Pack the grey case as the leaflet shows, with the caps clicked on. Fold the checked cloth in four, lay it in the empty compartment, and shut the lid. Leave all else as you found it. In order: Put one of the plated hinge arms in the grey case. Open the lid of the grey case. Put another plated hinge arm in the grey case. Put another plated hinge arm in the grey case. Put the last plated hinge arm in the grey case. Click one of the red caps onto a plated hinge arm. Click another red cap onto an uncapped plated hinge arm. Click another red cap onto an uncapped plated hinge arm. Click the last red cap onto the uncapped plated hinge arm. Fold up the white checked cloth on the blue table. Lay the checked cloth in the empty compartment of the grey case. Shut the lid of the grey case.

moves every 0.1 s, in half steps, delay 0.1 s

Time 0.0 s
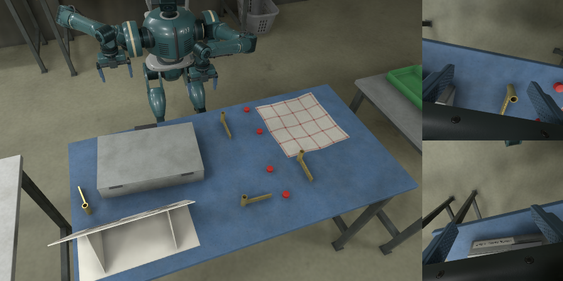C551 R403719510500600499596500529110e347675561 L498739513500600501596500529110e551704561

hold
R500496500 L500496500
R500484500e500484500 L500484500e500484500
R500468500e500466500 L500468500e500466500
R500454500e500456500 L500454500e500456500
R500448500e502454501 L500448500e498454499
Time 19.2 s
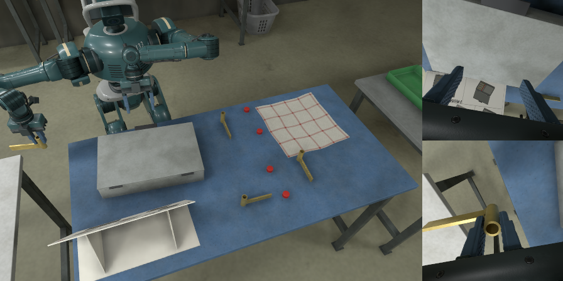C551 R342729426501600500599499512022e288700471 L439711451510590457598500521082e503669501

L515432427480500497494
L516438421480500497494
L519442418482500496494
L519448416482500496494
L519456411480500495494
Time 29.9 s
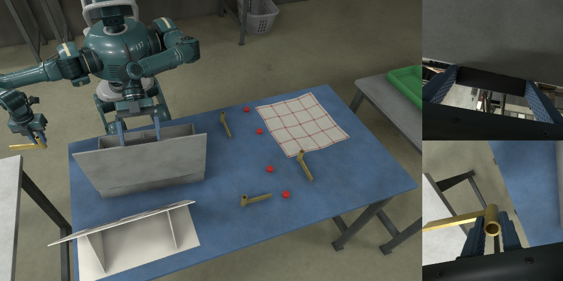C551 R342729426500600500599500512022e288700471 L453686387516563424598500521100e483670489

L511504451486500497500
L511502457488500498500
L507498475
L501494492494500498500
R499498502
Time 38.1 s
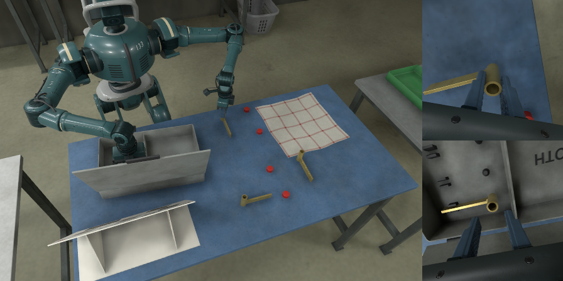C551 R433745406500600500598500521037e361687424 L523759497500600501524499597022e535698571

L495422479498508499500
L489438464500514500500
L483458447500522500500
L479474435500526500500
L478488424500530500500e498486421
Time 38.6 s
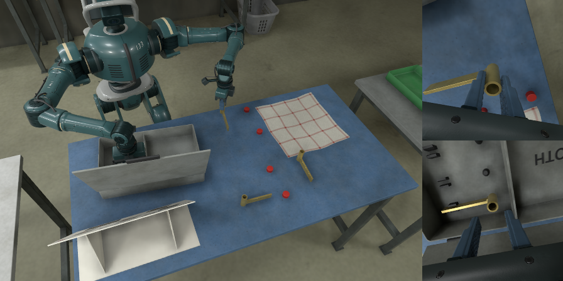C551 R433745406500600500598500521037e361687424 L520743488500600500538500593022e536694558

L477496422498532499500
L479498435498526499500
L486500455498518499500
L494500476
L498498495498502499500
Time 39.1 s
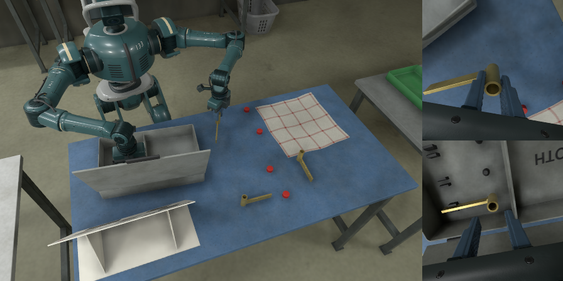C551 R433746405500600500598500521037e361687424 L515742471500600500558500582022e535693543

L500498500
hold
hold
B499502496
B498504489
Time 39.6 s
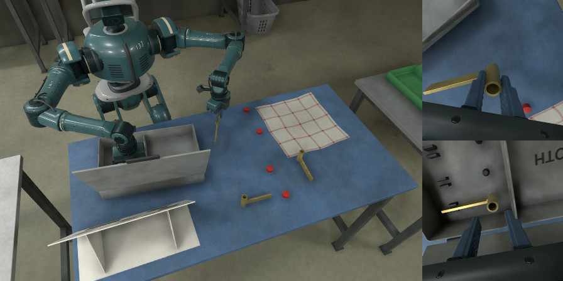C551 R433746406500600500598500521037e360687425 L515742470500600500558500581022e535693542

B497506480
B496509472
B494512465
B493514459
B492516452
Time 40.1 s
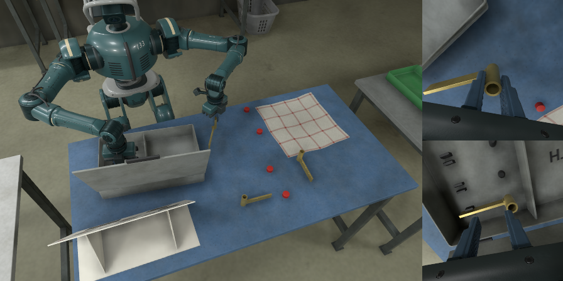C551 R421745408500600500600500509037e351687435 L510742463500600500567500574022e538693532

B492518445
B491520440
B490522435
B489523430
B489525426
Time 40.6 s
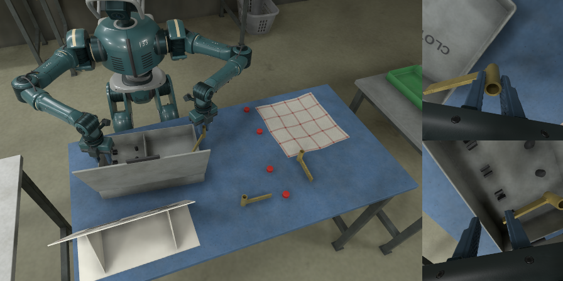C551 R397745417500600500599500485037e335687461 L496742449500600500583500556022e540693510

B489526423
B489527420
B488527419
B488527419
B488527418
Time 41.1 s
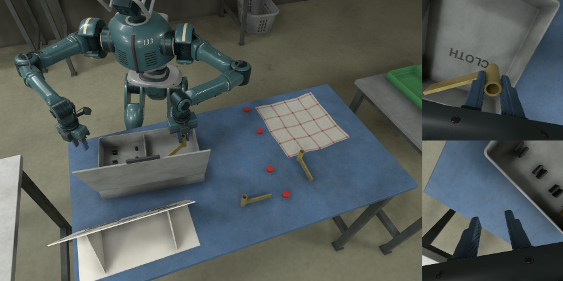C551 R370745437500600500590500456037e325687497 L475742437500600500596500528022e534693482

B488527420
B488527421
B489525425
B489524427
B490523431
